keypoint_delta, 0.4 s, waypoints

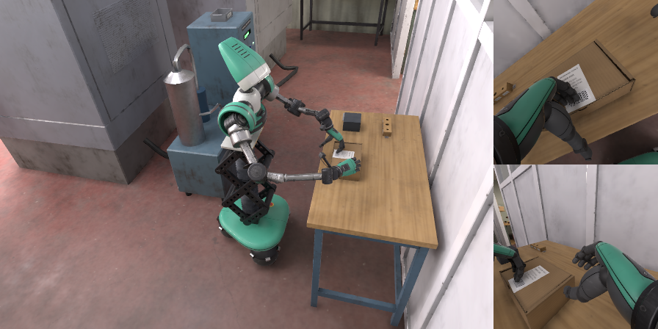R 421 1133 1344, 25 63 73, 91 -42 5, 50, tips 15 15 125, 21 79 126, 4 79 125, -12 80 122, -28 82 109. L 392 1201 1559, -17 98 -7, -95 -15 29, 86, tips 9 26 116, 21 -74 124, 4 -76 124, -12 -80 121, -28 -82 109. Base. Camera 1302, -6 63 78, 100 9 0

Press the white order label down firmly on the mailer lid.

R501500500495503500503499500t501500500i500500500m500499500r500500500l500500500 L522483493495499502504501499t500500500i500499500m500499501r500499500l500500500 B500500500
